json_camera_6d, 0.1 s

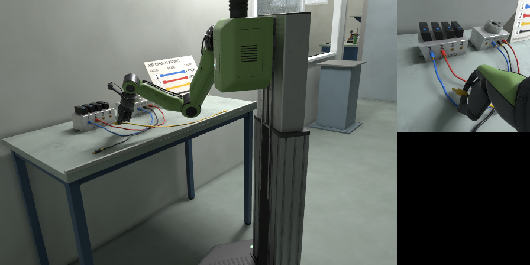R -365 -32 1493, -29 96 4, -7 -6 100, 3, tips 18 34 106, 19 58 108, 6 45 63, -10 42 56. Base. Camera 1343, -4 -95 -32
{"arm": {"position": [-0.365, -0.032, 1.493], "rotation": [-0.956, -0.283, -0.083, -0.068, -0.062, 0.996], "gripper": 0.003, "thumb": [0.018, 0.034, 0.106], "index": [0.019, 0.058, 0.108], "middle": [0.006, 0.045, 0.063], "ring": [-0.010, 0.042, 0.056]}, "base": [0.000, 0.000, 0.000]}

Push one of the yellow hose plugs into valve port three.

{"arm": {"position": [-0.382, -0.038, 1.511], "rotation": [-0.942, -0.328, 0.075, 0.094, -0.042, 0.995], "gripper": 0.000, "thumb": [0.018, 0.038, 0.104], "index": [0.020, 0.053, 0.105], "middle": [0.006, 0.044, 0.063], "ring": [-0.010, 0.041, 0.057]}, "base": [0.000, 0.000, 0.000]}
